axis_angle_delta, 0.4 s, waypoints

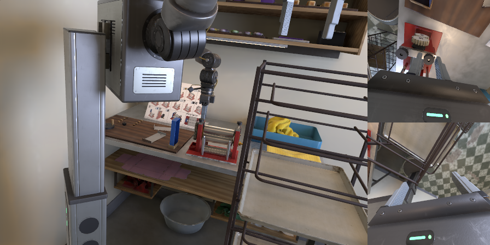R 300 -414 1450, 0 0 -100, 0 -100 0, 110. L 522 289 1014, 0 0 -100, 65 76 0, 33. Base. Camera -226 -862 1423, 46 83 -32, 89 -45 10

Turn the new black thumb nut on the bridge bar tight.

right position: 0.0 0.0 0.0
left position: 0.0 0.0 0.1; rotation: 0.00 0.00 1.00 19.1; gripper: 0.0
base: 0.0 0.0 0.0
